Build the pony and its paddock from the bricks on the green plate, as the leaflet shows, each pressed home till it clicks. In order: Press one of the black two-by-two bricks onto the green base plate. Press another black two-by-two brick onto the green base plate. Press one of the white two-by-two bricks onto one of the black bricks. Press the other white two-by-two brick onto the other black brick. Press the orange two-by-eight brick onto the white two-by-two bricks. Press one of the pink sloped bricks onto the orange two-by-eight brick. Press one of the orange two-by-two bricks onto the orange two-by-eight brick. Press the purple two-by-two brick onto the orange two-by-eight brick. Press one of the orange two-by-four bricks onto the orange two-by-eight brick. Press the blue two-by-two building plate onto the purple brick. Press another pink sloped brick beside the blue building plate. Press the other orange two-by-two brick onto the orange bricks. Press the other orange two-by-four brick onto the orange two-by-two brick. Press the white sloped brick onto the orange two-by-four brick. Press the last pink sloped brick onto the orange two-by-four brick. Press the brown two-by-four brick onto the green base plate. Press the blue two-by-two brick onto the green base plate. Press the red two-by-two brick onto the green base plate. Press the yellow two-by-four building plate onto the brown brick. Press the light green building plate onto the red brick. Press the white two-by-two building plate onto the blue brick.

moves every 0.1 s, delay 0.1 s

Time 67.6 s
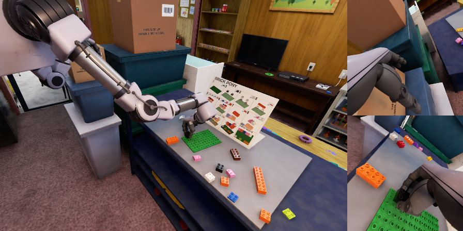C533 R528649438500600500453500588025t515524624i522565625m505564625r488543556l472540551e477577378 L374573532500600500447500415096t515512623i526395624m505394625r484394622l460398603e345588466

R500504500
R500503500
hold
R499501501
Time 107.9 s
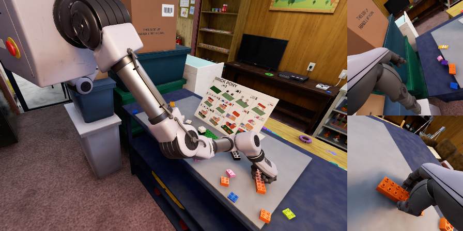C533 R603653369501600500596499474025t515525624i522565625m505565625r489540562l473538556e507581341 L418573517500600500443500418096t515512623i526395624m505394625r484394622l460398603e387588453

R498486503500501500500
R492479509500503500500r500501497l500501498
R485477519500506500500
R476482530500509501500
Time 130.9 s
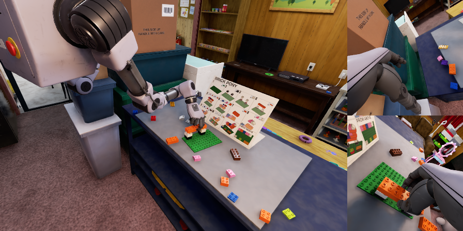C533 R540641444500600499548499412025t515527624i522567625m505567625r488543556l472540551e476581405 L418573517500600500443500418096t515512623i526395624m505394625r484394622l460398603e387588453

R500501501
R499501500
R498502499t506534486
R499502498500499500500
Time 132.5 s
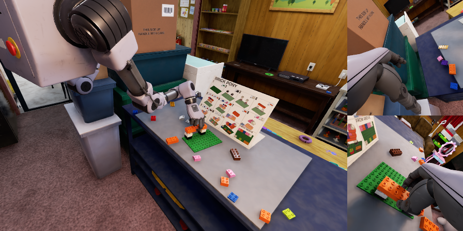C533 R540641444502600499547499412025t516527624i522567625m505566624r488543556l472540551e476581405 L418573518500600500443500418096t515512623i526395624m505394625r484394622l460398603e387588453

R497511497
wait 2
R498506498
R499501499
R500500499500499501500
R500499499500498501500
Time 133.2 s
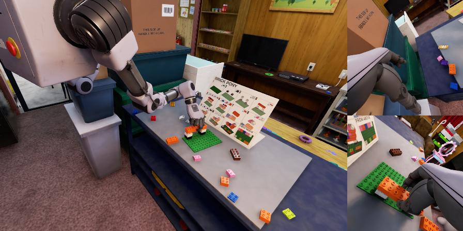C533 R540641444501600499547499412025t516527624i522567625m505567624r488543556l472540551e476582405 L418573517500600500443500418096t515512623i526395624m505394625r484394622l460398603e387589453

R500499500500498500500
hold
R500500500
hold
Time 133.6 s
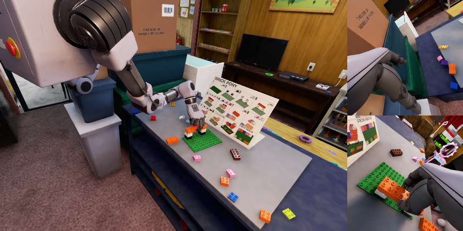C533 R540641444501600500549499413025t515527624i522567625m505567625r488543556l472540551e476582404 L418573517500600500443500418096t515512623i526395624m505394625r484394622l460398603e387588453

hold
R500501500
R500502500500499499500
R500502500
R499502499
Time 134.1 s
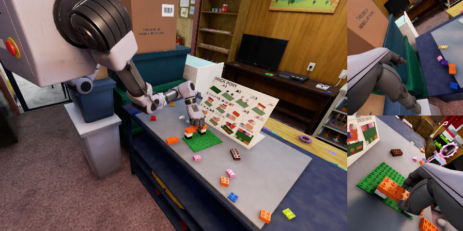C533 R540641444501600500549499413025t515527624i522567625m505567625r488543556l472540551e476582404 L418573517500600500443500418096t515512623i526395624m505394625r484394622l460398603e387588453

R499503499
hold
R499503499
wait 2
R499505499
R498508498501500500500
R497509498
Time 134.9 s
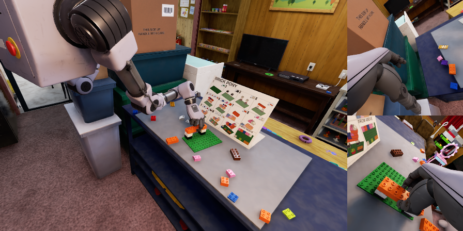C533 R540641444502600500549499413025t515527624i522567625m505567625r488543556l472540551e475582404 L418573517500600500443500418096t515512623i526395624m505394625r484394622l460398603e387588453

R497511498500500501500
R497511498
hold
hold
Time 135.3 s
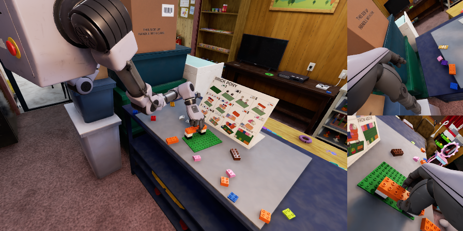C533 R540642444502600501549500413025t515527624i522567625m505567624r488543556l472540551e475583403 L418573518500600500443500418096t515512623i526395624m505394625r484394622l460398603e387588453

R497511497
R496513497
R496513497499500501500
hold
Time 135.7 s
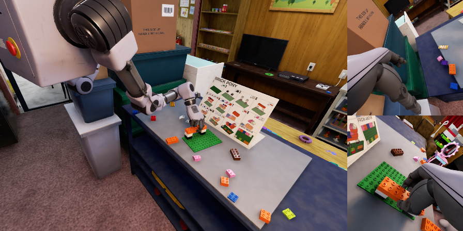C533 R540642443502600501549499413025t515527624i522567625m505566624r488543556l472540551e475583403 L418573518500600500443500418096t515512623i526395624m505394625r484394622l460398603e387588453

hold
R498507499t503528490i499487496m500488496
R500502500500500500500t501510498i500495499m500496499
R500501500t500499500i500500501m500499500
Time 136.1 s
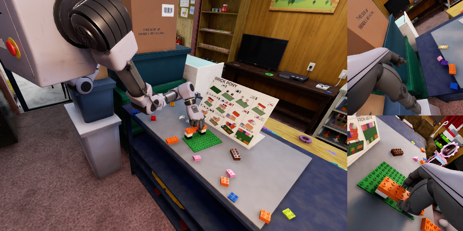C533 R540642444502600500549499413026t515526624i522567625m505567624r488543556l472540551e475582404 L418573517500600500443500418096t515512623i526395624m505394625r484394622l460398603e387589453

R500501500i500501500m500500499
Rm500501500
R500499500t500500499
R500493499t500498500i500502500m500502500
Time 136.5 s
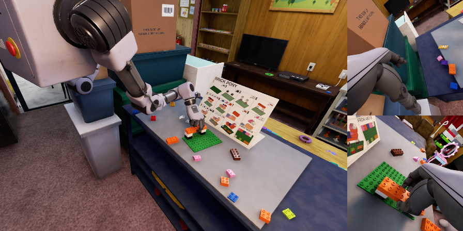C533 R540642444502600500549499413030t515524624i522569625m505569624r488543556l472540551e475582404 L418573517500600500443500418096t515512623i526395624m505394625r484394622l460398603e387589453

R501487497t500492500i501507500m500507500r500499503l500499502
R505481490500501500500t500489500i501510500m500511501r500499505l501498505
R510477479500502500500t500489500i501511500m500512501r500499505l501498506
R516484465500503501500i501509500m500509500r500499505
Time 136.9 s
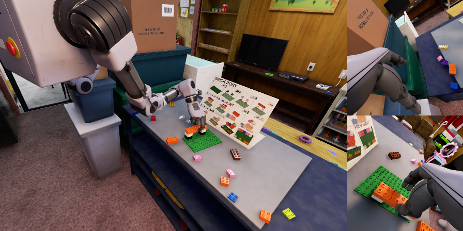C533 R542636441502600501548499412047t515515624i523577625m505578625r488542559l473538555e475583402 L418573518500600500443500418096t515512623i526395624m505394625r484394622l460398603e387588454

R521495455499503501500i500504500r500499504l500500503
R523505450499504500500m500501500r500498504l500500502
R523511449500504500500
R523513450500504501500r500499502
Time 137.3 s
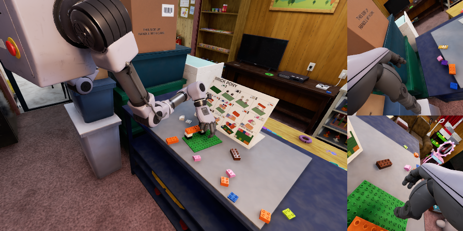C533 R551634422502600500544499410058t515510624i524583625m505584625r489540565l473538559e480588390 L418573517500600500443500418096t515512623i526395624m505394625r484394622l460398603e387588454

R523513451499504501500
R523513450499504500500
R522513450500504500500
R522513451500504500500
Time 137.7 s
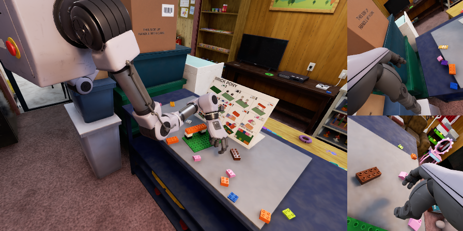C533 R561640401501600500538499408058t515510624i524583625m505584625r489540566l473538559e488591373 L418573517500600500443500418096t515512623i526395624m505394625r484394622l460398603e387588454

R523513451500504501500
R519511459500503501500
R516508466500502500500
R510506477500502500500
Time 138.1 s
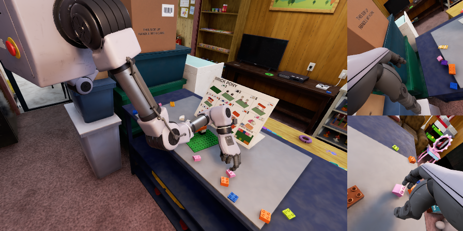C533 R570645382500600500534500406058t515510624i524583625m505583625r489540566l473538559e495589359 L418573517500600500443500418096t515512623i526395624m505394625r484394622l460398603e387588454

R507504484
R504502493
hold
R499500500
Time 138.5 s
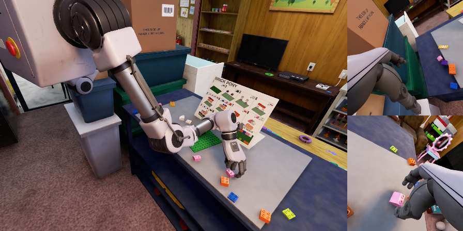C533 R573647377500600500532500405058t515510624i524583625m505583625r489540566l473538559e498588354 L418573517500600500443500418096t515512623i526395624m505394625r484394622l460398603e387588453

hold
R499501500t500502500i500498500m500498500
R499505500500499500500t500506500i500495500m500495500
R498510499
R498514499500499499500t500505500i500495500m500495500
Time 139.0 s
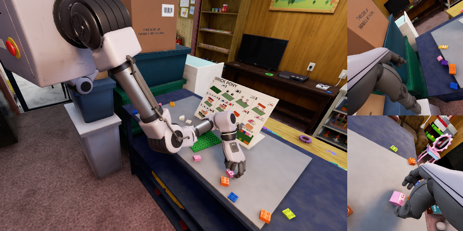C533 R573648377500600500533500406051t515514624i523580625m505580625r489540566l473538559e498588354 L418573517500600500443500418096t515512623i526395624m505394625r484394622l460398603e387588453

R498516500t500504500i500495500m500495500
R499512500t500504500i500495500m500495500
R500508500500500500500i500495500m500495500
Rt500504500i500495500m500495500
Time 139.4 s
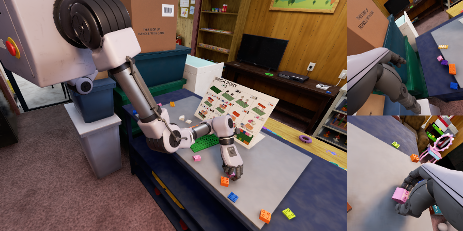C533 R572653376500600500534500406040t515519624i523574625m505574625r489540566l473538559e496589355 L418573517500600500443500418096t515512623i526395624m505394625r484394622l460398603e387588453

Rt500504500i500495500m500495500
Rt500504500i500495500m500495500
Rt500504500i500495500m500495500
Rt500504500i500495500m500495500
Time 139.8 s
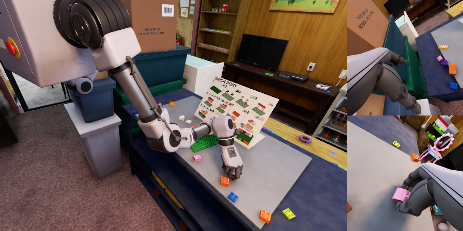C533 R572654376500600500534500406030t515523624i522568625m505568625r489540566l473538559e496589356 L418573517500600500443500418096t515512623i526395624m505394625r484394622l460398603e387588453

Rt500505499i500497499m500498499
Rt502520495i499491497m500492497r500500498l500500498
Rt503532489i499485495m500486494r500500497
Rt504536486i499483494m500484493r500500497l500500497
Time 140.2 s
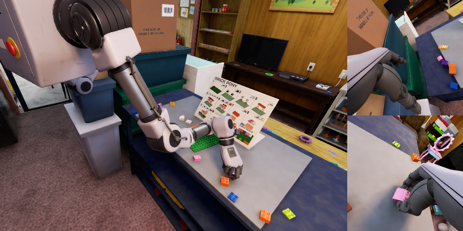C533 R572654376500600500534500406027t515525624i522566625m505566625r489540565l473538558e496589356 L418573517500600500443500418096t515512623i526395624m505394625r484394622l460398603e387588453

Rt504536486i498481494m500482493r500500497
Rm500482492r500500497l500500498
Rr500500497l500500498
Rr500500497l500500498
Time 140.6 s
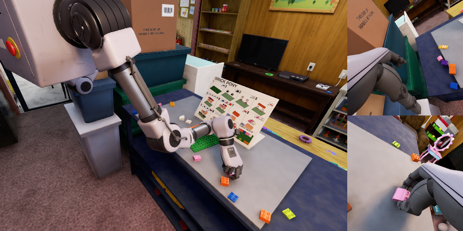C533 R572654376500600500534500406025t514525624i522566625m505566625r489540561l473538555e496589356 L418573517500600500443500418096t515512623i526395624m505394625r484394622l460398603e387588453

R499496501500498500500
R498492503500496500500r500501497l500501498
R496491505500492500500
R495493508500488500500
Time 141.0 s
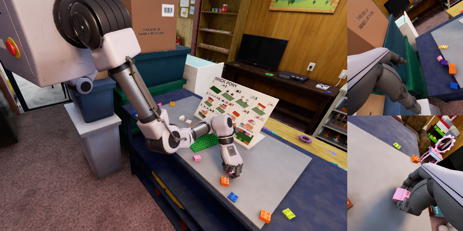C533 R571652377500600500537500407025t514525624i522566625m505566625r488541557l473538553e496589355 L418573517500600500443500418096t515512623i526395624m505394625r484394622l460398603e387588453

R493494510500484500500r500501499l500501499
R491495512500481500500
R491496513500480500500
R491497513500481500500
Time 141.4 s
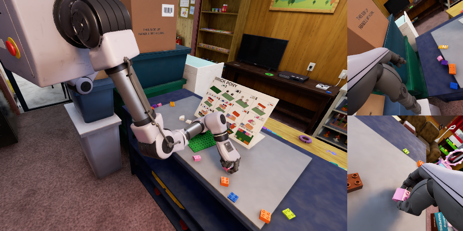C533 R568649382500600500559500419025t514525624i522566625m505566625r488542556l472540552e491591351 L418573517500600500443500418096t515512623i526395624m505394625r484394622l460398603e387588453

R491496512500481500500
R491496512500481500500
R491496512500480500500
R490496513501480500500
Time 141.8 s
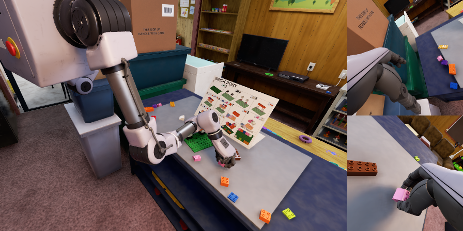C533 R564648387500600499579499439025t514525624i522566625m505566625r488542556l472540552e485592347 L418573517500600500443500418096t515512623i526395624m505394625r484394622l460398603e387588453

R490496513501480500500
R491497513500481500500
R491497513500481500500
R491496513500480500500
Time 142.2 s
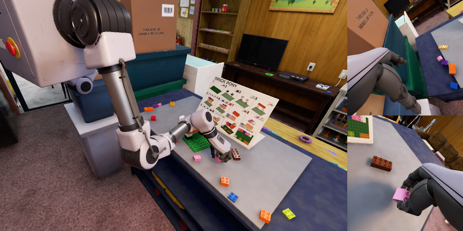C533 R560646392500600500593499464025t514525624i522566625m505566625r488542556l472540552e479593343 L418573517500600500443500418096t515512623i526395624m505394625r484394622l460398603e387588453

R491496512500480501500
R491496512501481501500
R491496512501481500500t506536485r500501500l500501499
R491496512500481500500
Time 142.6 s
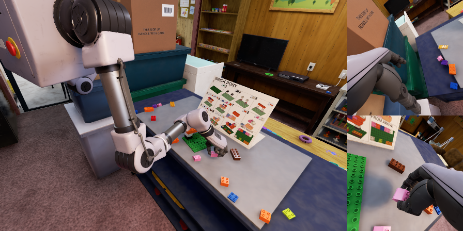C533 R556644397500600500600500492025t514525624i522566625m505566625r488542556l472540552e476593339 L418573517500600500443500418096t515512623i526395624m505394625r484394622l460398603e387588453

R491496513500481500500
R491496513501481500500
R491496513501480500500
R491496512500480500500
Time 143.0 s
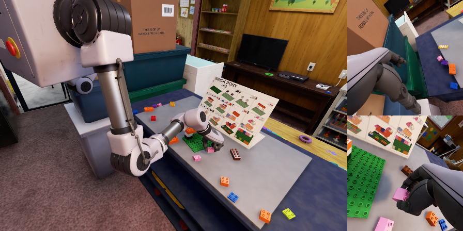C533 R552643403500600500598500520025t515526624i522566626m505566625r488543556l472541551e474593336 L418573517500600500443500418096t515512623i526395624m505394625r484394622l460398603e387588453

R491496512500480500500
R491496513500481501500
R491496513500481501500
R491496513501481500500
